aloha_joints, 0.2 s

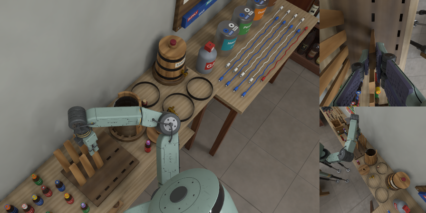R joints 25 122 -71 97 -48 107 143, 561 228 179, -12 -7 -99, -85 -50 14, 10. Torso joints 611. Base. Camera -23 193 1496, 46 -21 -86, -33 -94 6
[0.429, 2.126, -1.239, 1.693, -0.846, 1.870, 2.495, 0.08, 0.611, 0.000, 0.000, 0.000]

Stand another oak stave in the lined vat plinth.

[0.431, 2.136, -1.227, 1.684, -0.837, 1.878, 2.494, 0.00, 0.611, 0.000, 0.000, 0.000]
